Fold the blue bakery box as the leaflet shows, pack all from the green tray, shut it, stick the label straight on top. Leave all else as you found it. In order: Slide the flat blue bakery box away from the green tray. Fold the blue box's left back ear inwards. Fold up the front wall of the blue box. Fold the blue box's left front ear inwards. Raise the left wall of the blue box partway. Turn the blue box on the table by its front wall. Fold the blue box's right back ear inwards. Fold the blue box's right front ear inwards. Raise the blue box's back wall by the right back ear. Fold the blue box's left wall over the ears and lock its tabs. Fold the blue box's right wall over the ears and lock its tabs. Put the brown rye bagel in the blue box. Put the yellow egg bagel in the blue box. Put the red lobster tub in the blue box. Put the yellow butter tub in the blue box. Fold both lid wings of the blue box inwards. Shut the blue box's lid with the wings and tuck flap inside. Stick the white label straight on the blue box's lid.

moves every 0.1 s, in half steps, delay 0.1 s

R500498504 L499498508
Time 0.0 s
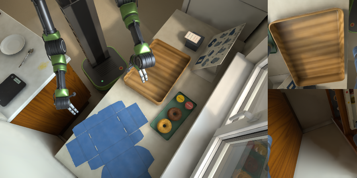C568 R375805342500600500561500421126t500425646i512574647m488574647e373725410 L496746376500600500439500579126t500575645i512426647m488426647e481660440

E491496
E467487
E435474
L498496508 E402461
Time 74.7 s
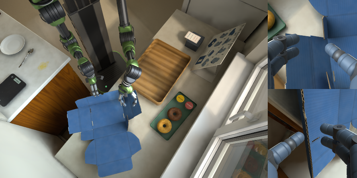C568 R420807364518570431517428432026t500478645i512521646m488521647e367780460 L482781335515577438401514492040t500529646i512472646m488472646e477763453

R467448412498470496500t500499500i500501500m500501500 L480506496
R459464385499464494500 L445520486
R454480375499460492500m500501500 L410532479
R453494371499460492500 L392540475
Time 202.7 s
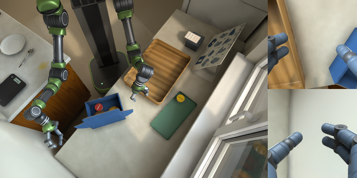C568 R374777271541524412460418459030t500476646i512522647m488522646e356782392 L503786351510598485423498436075t500547645i512454646m488454647e491789432

L648512521504472501500
L646516521504472501500t500502500
L645520518502470501500i500499500m500499500
L645526518502470501500i500499500m500498500
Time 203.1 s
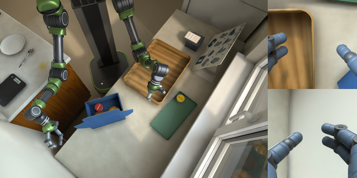C568 R374777271541524412460418459030t500476646i512522647m488522646e356782392 L528788354511599489435499424078t500548645i512453646m488453647e501787434

L645532518502472501500
L642536520502472501500t500501500i500498500
L640542519502472501500
L639548519502472501500t500502500m500499500
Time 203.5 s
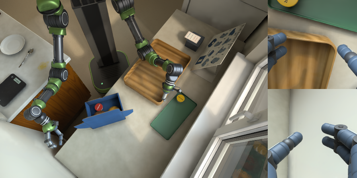C568 R374777271541524412460418459030t500476646i512522647m488522646e356782392 L551794356511599492448499415080t500549645i512452647m488452647e511784437

L637552518502472501500
L612544517502478501500
L570528511
hold
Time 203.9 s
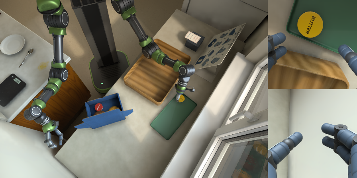C568 R374777271541524412460418459030t500476646i512522647m488522646e356782392 L573802359511599496461500408082t500551645i512451647m488451647e520779439

hold
L501498502
hold
L499504502t500499500i500501500
L502530501t500495500i500503500m500503500
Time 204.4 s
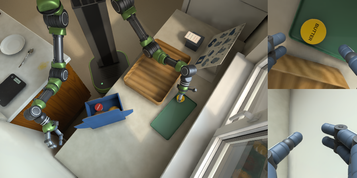C568 R374777271541524412460418459030t500476646i512522647m488522646e356782392 L575803359511599496462500407082t500551645i512451647m488451647e522778439

L504560499t500496500
L506574500
L506574500t500494500i500505500m500505500
L506566500t500498500i500501500m500501500
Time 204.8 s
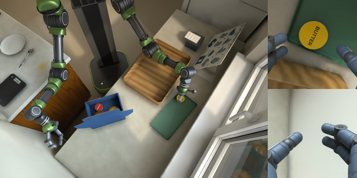C568 R374777271541524412460418459030t500476646i512522647m488522646e356782392 L576811359511599496462500408076t500547645i512454647m488453647e521780440

L506558500t500495500i500504500m500503500
L504538501t500501500i500501500m500501500
L502520501
hold
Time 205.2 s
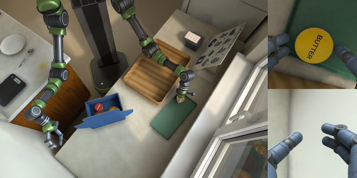C568 R374777271541524412460418459030t500476646i512522647m488522646e356782392 L577821359511599496462500408069t500543645i512457647m488456647e521781441

Lt500495500i500504500m500504500
Li500505500m500505500
Li500505500m500505500
Lt500495500i500505500m500505500
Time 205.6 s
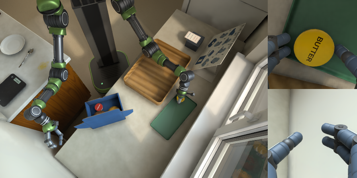C568 R374777271541524412460418459030t500476646i512522647m488522646e356782392 L577822358511599496462500407065t500541645i512459647m488459647e520781441

Lt500495500i500505500m500505500
Lt500495500i500505500m500505500
Lt500495500i500505500m500505500
Lt500495500i500505500m500505500
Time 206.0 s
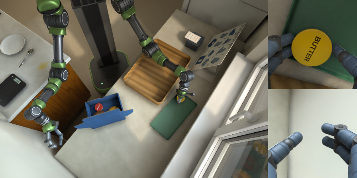C568 R374777271541524412460418459030t500476646i512522647m488522646e356782392 L577822358511599496462500408055t500536645i512464647m488464647e520781441

Lt500501500i500499500m500505500
Lt500501500i500499500m500501500
Lt500496499i500503499m500502499
Lt500491499i500506499m500504499
hold
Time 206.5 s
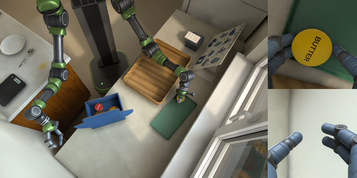C568 R374777271541524412460418459030t500476646i512522647m488522646e356782392 L577822358511599496462500408052t500536645i512465647m488467647e520781441

Lm500505499
Li500506499m500506499
hold
hold
hold
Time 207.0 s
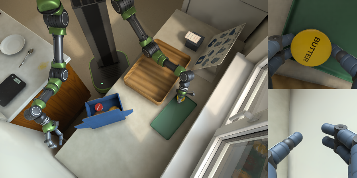C568 R374777271541524412460418459030t500476646i512522647m488522646e356782392 L577822358511599496462500408049t500533645i512466646m488467646e520781441

hold
L498498501
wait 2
L498452501
L497408503
L489376501
L473374500500504500500
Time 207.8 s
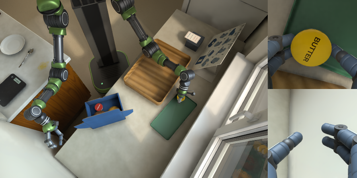C568 R374777271541524412460418459030t500476646i512522647m488522646e356782392 L577816358511599496462500408049t500533645i512466646m488467646e521780440

L440394499500512500500
L409416498500518500500
L380444495500522500500
L366462493500526500500
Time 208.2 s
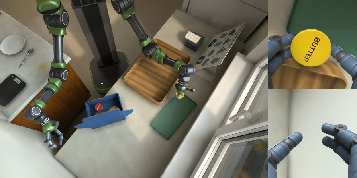C568 R374777271541524412460418459030t500476646i512522647m488522646e356782392 L569798358511599495457500410049t500533645i512466646m488467646e520779438

L358474493501528502500
L357476495501528502500
L357478495501528502500
L357476495499528502500
